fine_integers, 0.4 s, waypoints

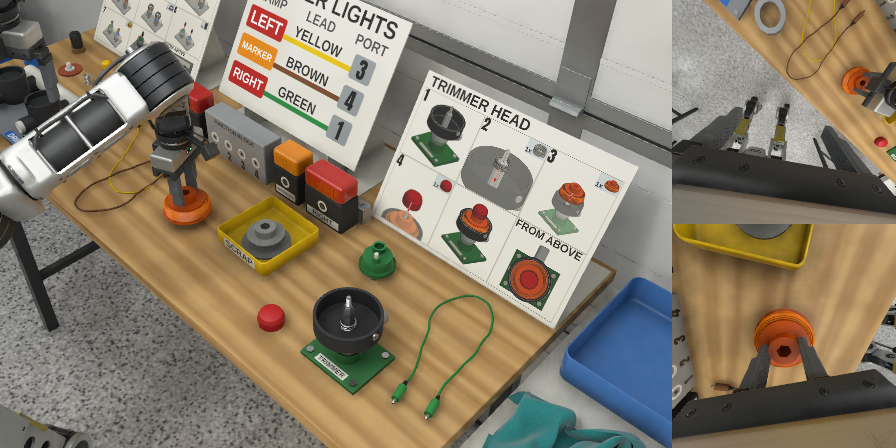R 471 -302 62, 1 0 -100, -99 12 0, 39. L 399 -66 296, 0 0 -100, 0 -100 0, 110. Camera -535 -872 981, 72 19 -67, 26 -97 0
47102,-30244,6157,-20846,23431,-23,3885,39853,-6643,29603,31413,11,-10,11000

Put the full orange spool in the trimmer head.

44351,-34604,13290,-20899,23458,13,2886,39820,-6624,29622,31412,24,-1,11000
